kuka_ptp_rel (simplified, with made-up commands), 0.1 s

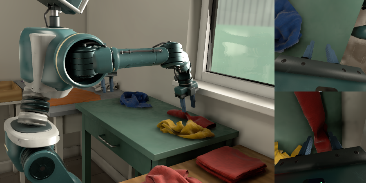R joints 95 18 -113 63 -86 62 -45, 635 -135 891, 26 0 -96, 96 0 26, 50. L joints 110 66 -121 114 104 -64 -48, 405 259 912, 0 -26 -97, -100 -1 0, 36. Torso joints 378. Base. Camera -340 -1106 1291, 55 80 -24, 83 -56 4

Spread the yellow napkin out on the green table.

R: PTP_REL {A1 0.82, A2 0.73, A3 0.51, A4 1.15, A5 1.23, A6 1.81, A7 -0.22}
